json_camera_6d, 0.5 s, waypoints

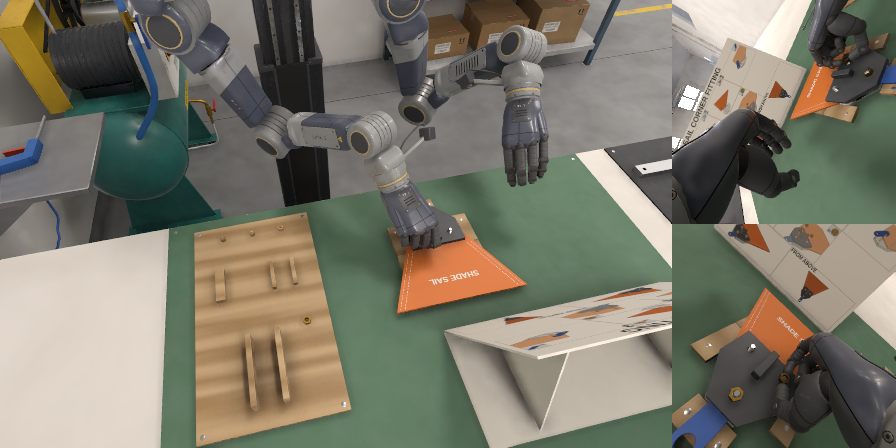R 167 29 847, 16 58 79, 51 64 -58, 5, tips 17 33 107, 18 62 107, 6 43 70, -10 40 63, -21 39 57. L 355 -99 833, 28 80 54, 34 -61 72, 30, tips 15 -24 125, 21 -69 126, 4 -69 125, -12 -70 122, -27 -72 109. Base. Camera 699, -3 -62 -78
{"right": {"position": [0.167, 0.029, 0.847], "rotation": [0.846, -0.497, 0.193, 0.508, 0.641, -0.576], "gripper": 0.005, "thumb": [0.017, 0.033, 0.107], "index": [0.018, 0.062, 0.107], "middle": [0.006, 0.043, 0.070], "ring": [-0.010, 0.040, 0.063], "little": [-0.021, 0.039, 0.057]}, "left": {"position": [0.355, -0.099, 0.833], "rotation": [-0.900, 0.018, 0.435, 0.336, -0.605, 0.721], "gripper": 0.030, "thumb": [0.015, -0.024, 0.125], "index": [0.021, -0.069, 0.126], "middle": [0.004, -0.069, 0.125], "ring": [-0.012, -0.070, 0.122], "little": [-0.027, -0.072, 0.109]}, "base": [0.000, 0.000, 0.000]}

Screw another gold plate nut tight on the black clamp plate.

{"right": {"position": [0.168, 0.029, 0.846], "rotation": [0.789, -0.562, 0.246, 0.590, 0.586, -0.555], "gripper": 0.000, "thumb": [0.020, 0.051, 0.097], "index": [0.021, 0.047, 0.099], "middle": [0.007, 0.043, 0.067], "ring": [-0.010, 0.040, 0.059], "little": [-0.020, 0.040, 0.054]}, "left": {"position": [0.355, -0.099, 0.833], "rotation": [-0.900, 0.019, 0.436, 0.336, -0.606, 0.721], "gripper": 0.030, "thumb": [0.015, -0.024, 0.125], "index": [0.021, -0.069, 0.126], "middle": [0.004, -0.069, 0.126], "ring": [-0.012, -0.070, 0.122], "little": [-0.027, -0.072, 0.109]}, "base": [0.000, 0.000, 0.000]}
